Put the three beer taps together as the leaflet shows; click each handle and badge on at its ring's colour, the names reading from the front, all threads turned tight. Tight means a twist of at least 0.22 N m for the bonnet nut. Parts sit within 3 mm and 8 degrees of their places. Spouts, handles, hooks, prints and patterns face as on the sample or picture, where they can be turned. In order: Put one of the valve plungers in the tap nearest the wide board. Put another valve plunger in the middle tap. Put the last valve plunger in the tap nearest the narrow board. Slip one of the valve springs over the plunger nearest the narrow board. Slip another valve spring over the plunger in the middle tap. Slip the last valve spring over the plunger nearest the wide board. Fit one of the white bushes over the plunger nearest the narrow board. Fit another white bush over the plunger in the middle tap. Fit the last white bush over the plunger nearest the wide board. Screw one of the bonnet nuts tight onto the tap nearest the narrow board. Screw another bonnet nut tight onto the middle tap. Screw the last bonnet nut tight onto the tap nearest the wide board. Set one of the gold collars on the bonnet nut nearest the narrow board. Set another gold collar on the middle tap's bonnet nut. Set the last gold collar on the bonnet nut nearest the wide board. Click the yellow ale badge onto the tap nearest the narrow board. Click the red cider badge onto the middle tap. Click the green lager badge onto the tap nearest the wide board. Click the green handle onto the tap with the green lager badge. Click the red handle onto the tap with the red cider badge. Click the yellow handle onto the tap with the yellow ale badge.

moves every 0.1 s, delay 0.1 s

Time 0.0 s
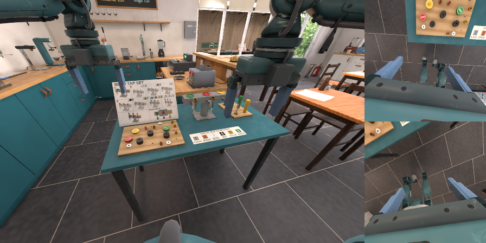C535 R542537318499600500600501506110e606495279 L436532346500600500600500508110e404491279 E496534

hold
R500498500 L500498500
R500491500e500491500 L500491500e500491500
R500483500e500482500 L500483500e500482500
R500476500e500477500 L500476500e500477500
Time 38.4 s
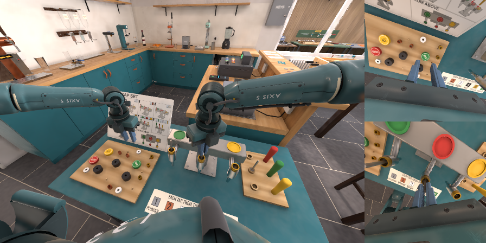C540 R517588317500600500592500538006e585512292 L440602345500600500598500478028e386525298 E511540

hold
R500501500
hold
R500498500
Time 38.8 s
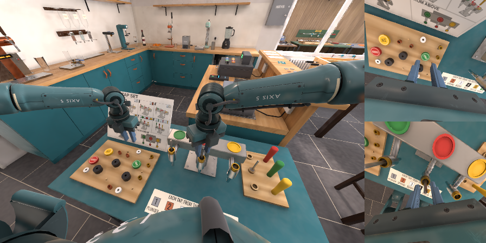C540 R517588317500600500592500538028e585512292 L440602345500600500598500478028e386525297 E511540

R500488500e500492497
R502478501500501500500e502487494
R509472502500503500500e509486490
R518473502500505500500e516488487
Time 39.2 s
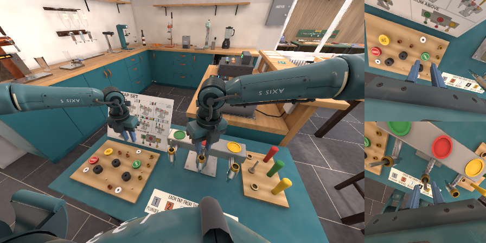C540 R517582318500600500593500537028e586508290 L440602345500600500598500478028e386525297 E511540

R531482504500508500500e524493484
R541493506500509500500e530499482
R547504506499511500500e533505481
R548511506499512500500e532509481
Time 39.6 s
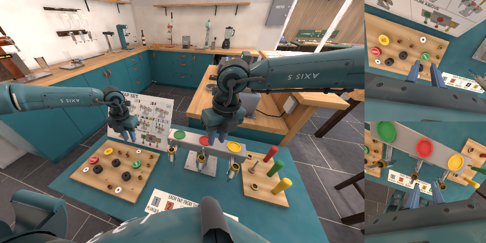C540 R532576320500600500597500526028e598507282 L440601345500600500598500478028e386524297 E511540

R549515507500513500500e531511480
R548516507500513500500e528511480
R548516507500513500500
R548517507500514499500
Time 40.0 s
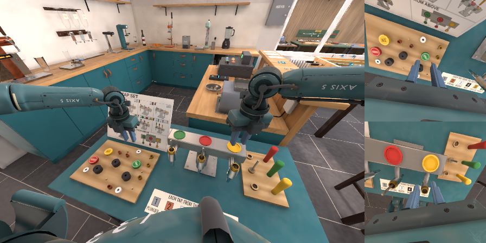C540 R553582322499600500600501507028e611512273 L440601345500600500598500478028e386525297 E511540

R548518507500514499500
R546520507500513500500
R543526506500513500500e514512486
R538533506500512500500
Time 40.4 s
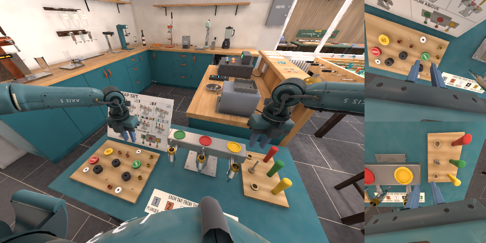C540 R571589325500600500599500489028e617517268 L440601345500600500598500478028e386525297 E511540

R529540504500510500500
R520543503500509499500
R511538502500507499500
R504529501501504500500
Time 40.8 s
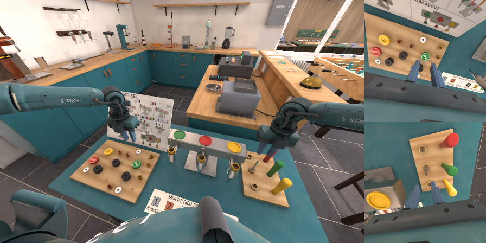C540 R585608326500600499596500472028e620526266 L440601345500600500598500478028e386525297 E511540

R501516500
hold
hold
hold
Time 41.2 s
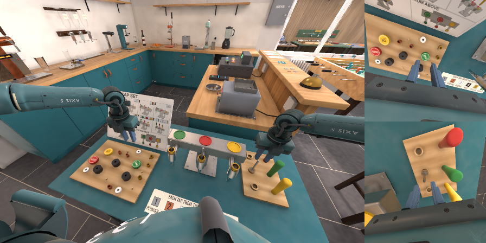C540 R586613327500600500595500470028e620528267 L440601345500600500598500478028e386525297 E511540

hold
R499507502
R499515503
R499520502
R500521501
